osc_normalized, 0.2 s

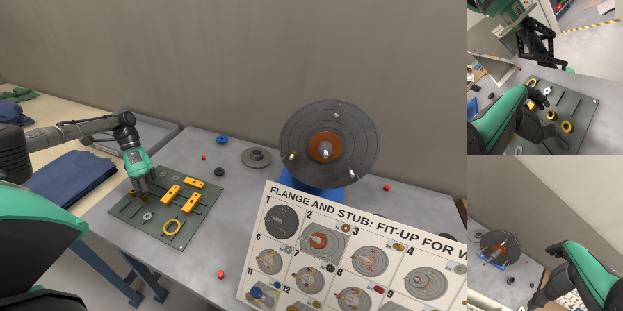R 474 -151 594, 0 0 -100, 100 0 0, 96, tips 15 -12 123, 21 106 124, 4 106 125, -13 107 122, -28 104 102. L 345 509 48, -7 4 -100, 50 86 0, 36, tips 15 -22 124, 24 -73 125, 6 -73 125, -10 -41 65, -21 -40 59. Base. Head 26 39. Camera 90 37 562, 68 33 -65, 43 -90 -1

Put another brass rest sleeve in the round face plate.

[0.000, 0.000, 0.000, 0.000, 0.000, 0.000, -1.00, 0.000, 0.000, 0.000, 0.000, 0.000, 0.000, 0.000, 0.000, 0.000, 0.000, 0.000, 0.000, 0.000, 0.000, 0.000, -0.032, -0.029, -0.038, 0.000, 0.000, 0.000, 0.36, -0.002, 0.005, 0.005, 0.000, -0.001, 0.005, 0.000, 0.000, 0.005, 0.000, 0.000, 0.000, 0.000, 0.000, 0.000, 0.000, 0.000, 0.000, 0.000, 0.000]
